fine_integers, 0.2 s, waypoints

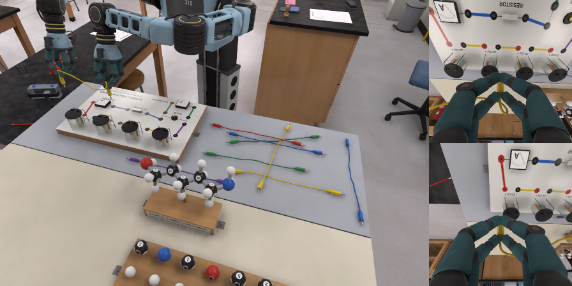R 559 -214 1074, 28 14 -95, -41 91 1, 0, tips 19 -5 130, 19 6 130, -19 9 132, -19 -8 132. L 489 -33 1064, 28 13 -95, -41 91 1, 0, tips 19 5 130, 19 -6 131, -19 -8 131, -19 9 132. Base. Camera 916 759 1585, -57 -43 -70, -62 79 2
55883,-21363,107387,-5949,27679,1091,0,1857,-483,13037,1857,574,13046,-1857,872,13184,-1857,-773,13175,48936,-3253,106388,-5925,27735,1050,0,1857,456,13026,1857,-587,13069,-1857,-792,13145,-1857,859,13163,0,0,0

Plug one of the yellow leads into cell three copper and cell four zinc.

55841,-21226,107445,-5950,27676,1057,89,1857,684,12472,1857,-1213,12062,-1857,-1339,12024,-1857,1396,12052,48899,-3043,106410,-5915,27752,1021,1,1857,-709,12403,1857,1308,12020,-1857,1354,12040,-1857,-1349,11983,715,-2246,-206
